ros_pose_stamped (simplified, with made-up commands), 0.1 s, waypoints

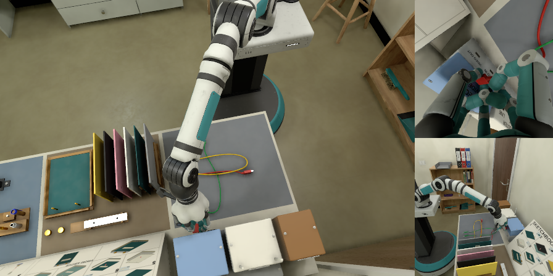R 775 -375 96, 44 0 -90, 1 100 1, 17, tips 0 -17 150, 26 -8 108, 7 14 149, -9 14 149, 20 6 93. Base. Camera 860 -323 927, -40 4 -91, 19 98 -4
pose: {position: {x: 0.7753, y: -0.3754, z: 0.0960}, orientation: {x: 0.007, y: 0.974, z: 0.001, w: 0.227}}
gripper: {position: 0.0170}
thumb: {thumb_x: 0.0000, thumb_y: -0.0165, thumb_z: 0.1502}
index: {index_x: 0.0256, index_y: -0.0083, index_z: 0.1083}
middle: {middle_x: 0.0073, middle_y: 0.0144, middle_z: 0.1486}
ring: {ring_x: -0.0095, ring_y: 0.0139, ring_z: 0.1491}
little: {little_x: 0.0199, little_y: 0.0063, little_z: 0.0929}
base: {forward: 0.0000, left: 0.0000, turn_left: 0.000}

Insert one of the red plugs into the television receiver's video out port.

pose: {position: {x: 0.7763, y: -0.3737, z: 0.0954}, orientation: {x: 0.005, y: 0.974, z: -0.004, w: 0.225}}
gripper: {position: 0.0032}
thumb: {thumb_x: 0.0000, thumb_y: 0.0020, thumb_z: 0.1408}
index: {index_x: 0.0258, index_y: -0.0082, index_z: 0.1086}
middle: {middle_x: 0.0033, middle_y: 0.0012, middle_z: 0.1425}
ring: {ring_x: -0.0064, ring_y: 0.0071, ring_z: 0.1461}
little: {little_x: 0.0198, little_y: 0.0063, little_z: 0.0930}
base: {forward: 0.0006, left: -0.0004, turn_left: 0.000}
